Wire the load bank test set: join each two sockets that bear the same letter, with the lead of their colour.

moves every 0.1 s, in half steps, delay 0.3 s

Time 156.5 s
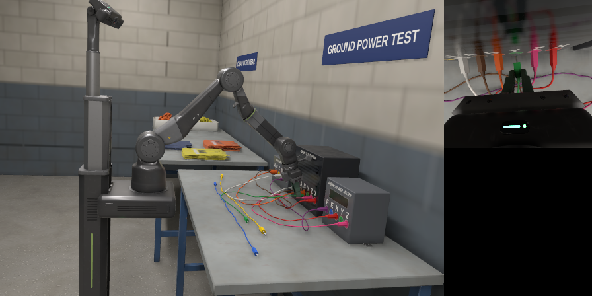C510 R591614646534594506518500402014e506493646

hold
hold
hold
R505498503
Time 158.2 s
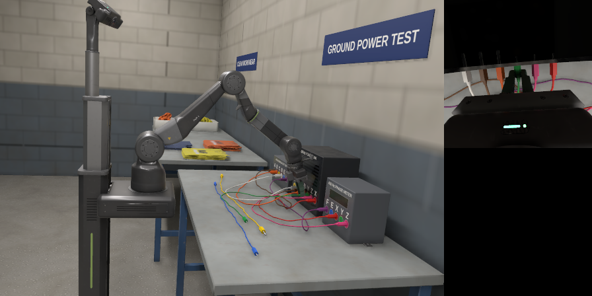C510 R595614647533594506518500402014e508496647

hold
hold
hold
hold
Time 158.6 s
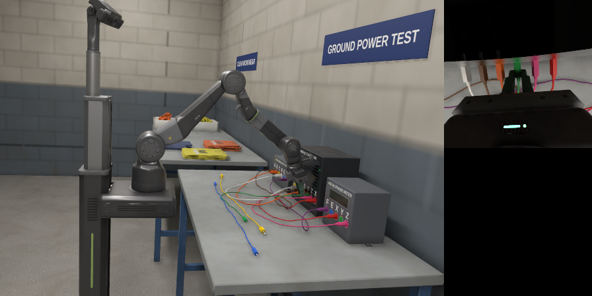C510 R595614648534594506518500402015e508495647

hold
hold
hold
R487474498
R472452492502504499503
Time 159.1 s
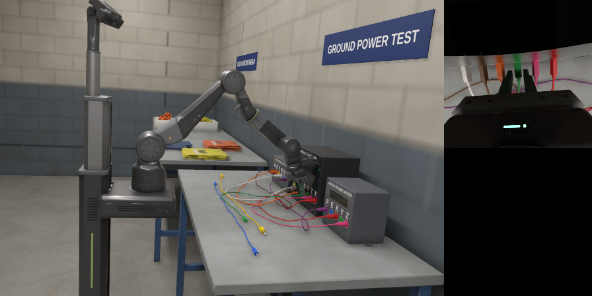C510 R595614648534594506518500402023e508495647

R450446476502514499500
R435460462500526500500
R439476452500534500500
R449490447501536502500
R459496444501538502500
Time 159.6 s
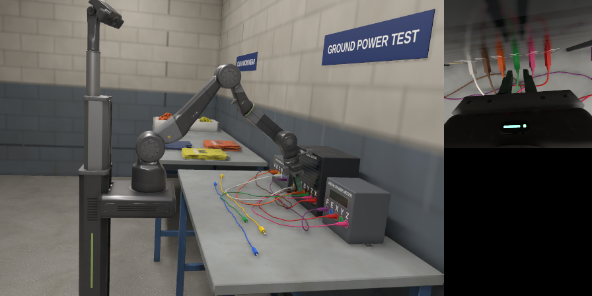C510 R588605644535594505511501401023e498485645

R459498444498540501500
R459500444498538501500
R459500444500538500500
R460500441500540500500
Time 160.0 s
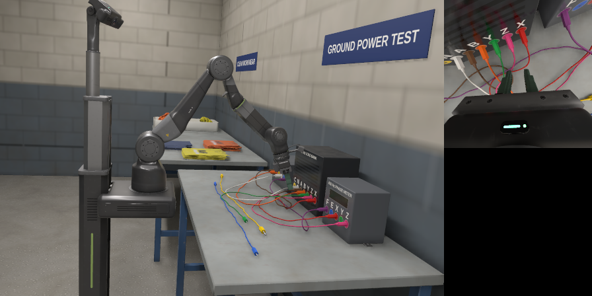C510 R577603633534594495483501401026e493481641

R460500441500540500500
R459502444500538500500
R459502444500538500500
R459502444500538500500
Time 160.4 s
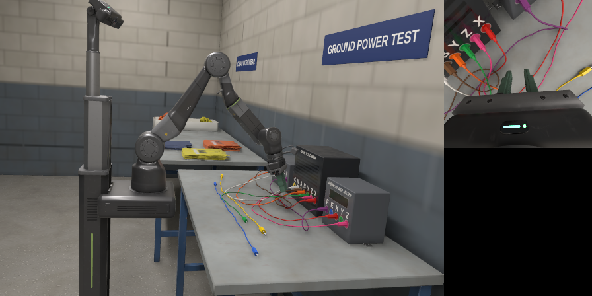C510 R568603621531594485456501410026e491478637

R458502442500538500500
R458504442500540500500
R461506443501540502500
R461508443501538502500
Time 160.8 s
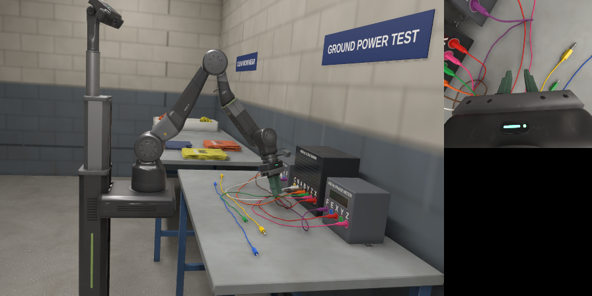C510 R560604609526594477432501427026e489477633

R461512443498538501500
R461516445498538501500
R466522446500538500500
R470536445500536500500
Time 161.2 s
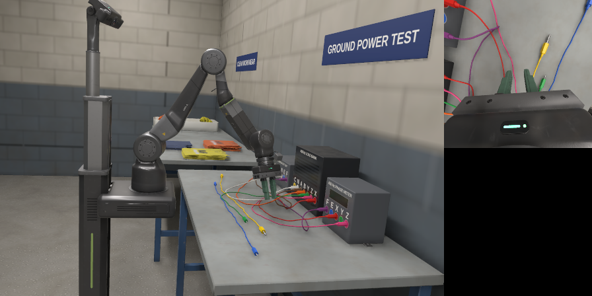C510 R550606595516594471412501453026e489477628

R472550446500532500500
R483554459500520500500
R495546477500508500500
R499526492
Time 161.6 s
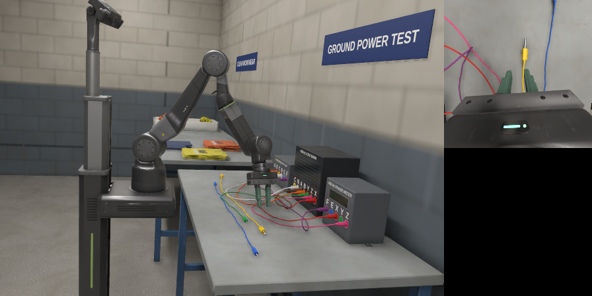C510 R544614583508594468402500478026e495482621

hold
hold
R498498501
R498502501
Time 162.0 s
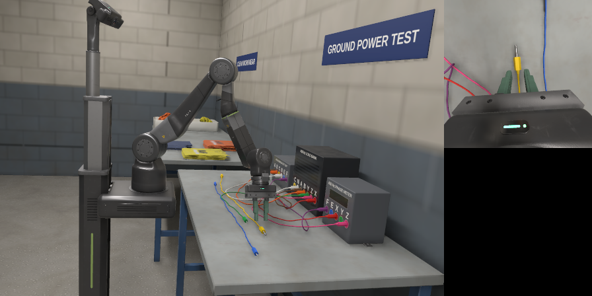C510 R543621579506594467402500481026e499486618

R500516494497500499500
R502530487
R501534485498500501500
R501528489
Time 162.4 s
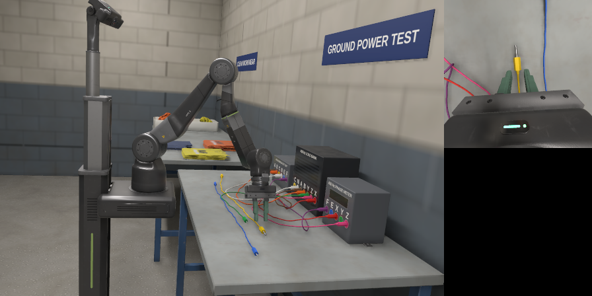C510 R543622579507594467402500481026e500487618

R501514496
R499502498
hold
R496500501499500498474
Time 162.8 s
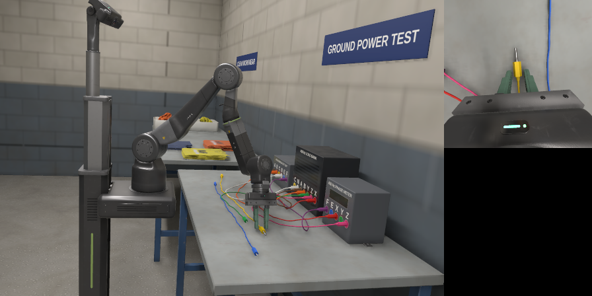C510 R544628576506594466402500481026e505492615

hold
R498498501
hold
hold
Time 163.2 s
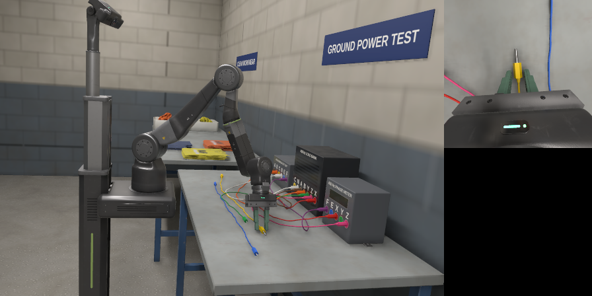C510 R544629576507594466402501481017e505492615

hold
R497474509
R495444518
R495416525500492500500
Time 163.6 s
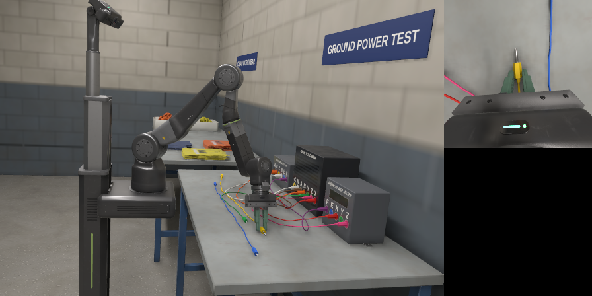C510 R544628576507594466402501481017e504492615

R499406530501482502500
R506422551501472502500
R515448573500466500500
R521472586500464500500
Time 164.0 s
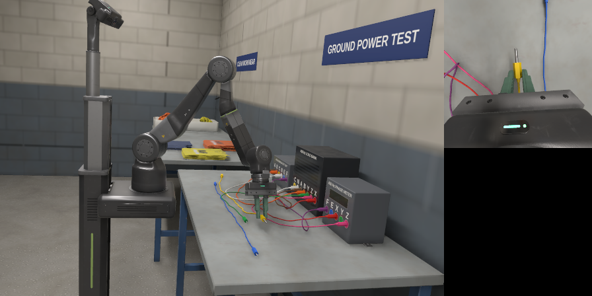C510 R544611582510594467404501472017e493481621

R522484588500462500500
R522492588500462500500
R520494590500462500500
R520496590500462500500
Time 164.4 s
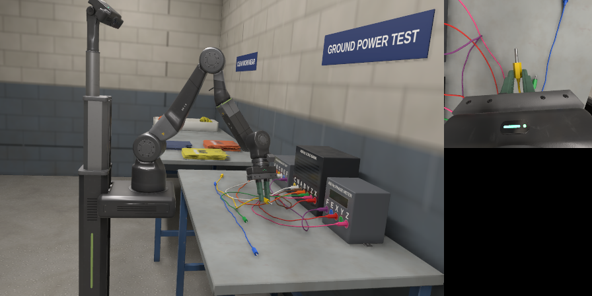C510 R548605598517594470413500450017e487476630

R520498590502462499500
R520500588502462499500
R520500588502462499500
R522498588500460500500
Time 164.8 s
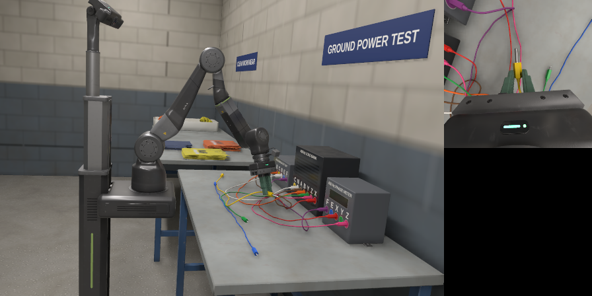C510 R554605620526594477434500425017e486475638

R522498588500462500500
R520498590502462499500
R520498590502462499500
R518500589500462500500
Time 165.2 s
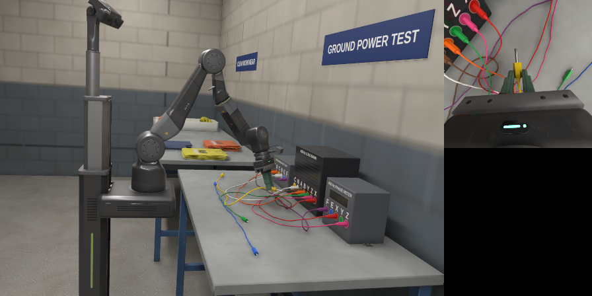C510 R559605639532594485458500409017e486476646

R520500588500462500500
R522500588500462500500
R524504587502462499500
R527510586502462499500
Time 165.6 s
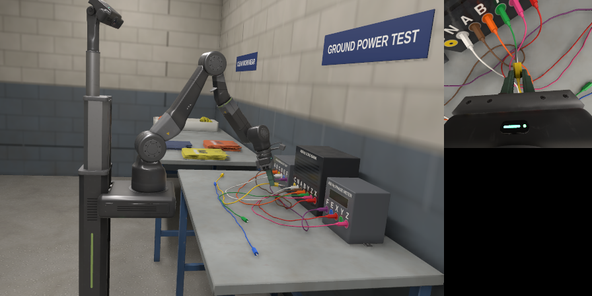C510 R564605658534594494485499401017e487478654

R533514582500466500500
R537522570500474500500
R539528557500482500500
R539530536502490499500
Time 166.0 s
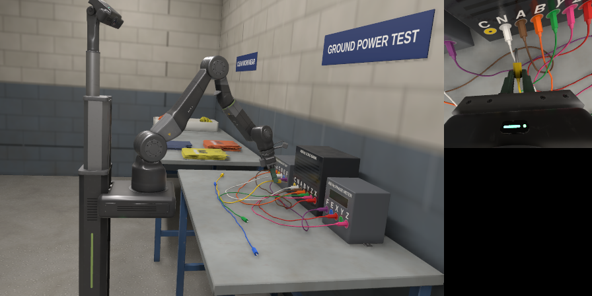C510 R572608677535594504512499401017e490483661

R533528517502496499500
R518518505
hold
hold
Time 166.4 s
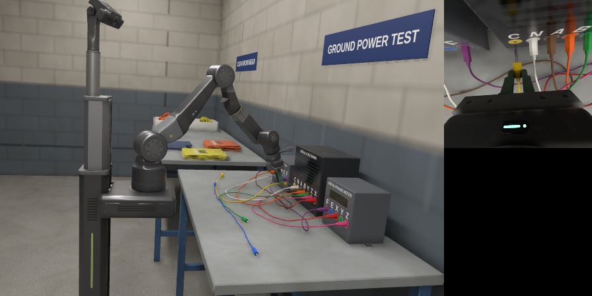C510 R579614683534594506518500402017e497491666

hold
hold
hold
R506496498
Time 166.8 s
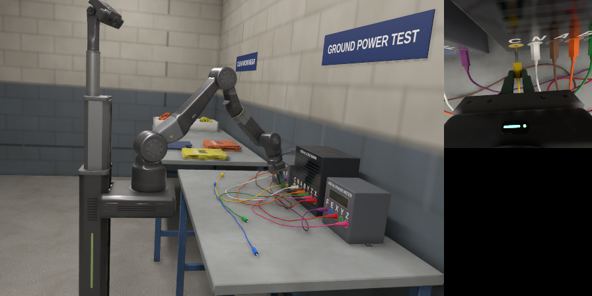C510 R580615684534594506518500402017e498492666

R512496498
R521498502500498500500
R527498504
R529498505
R529498505
R531498505
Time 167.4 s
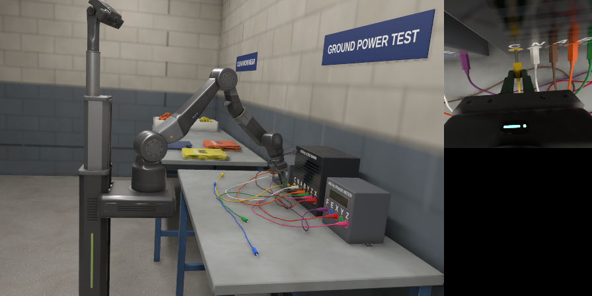C510 R583614684534594507519500402017e500494666

R535498505
R525498505
R522498503501500496500
R520498504
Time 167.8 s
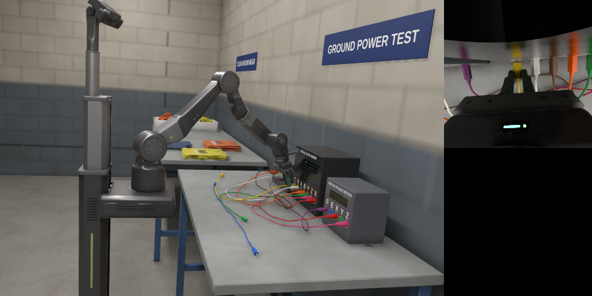C510 R588614685533594506519500402017e503497667

hold
hold
R509498501
R499498498
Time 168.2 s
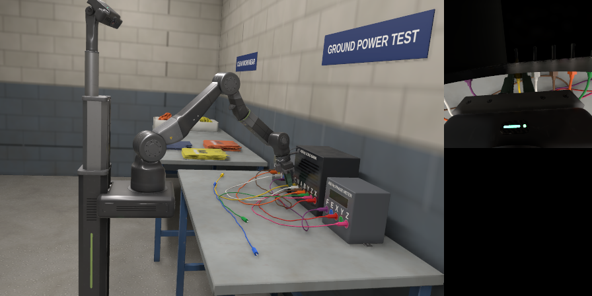C510 R588614685531595506519500402017e503498667

R497498499
R497498499501500496510
R497498499499500498509
hold
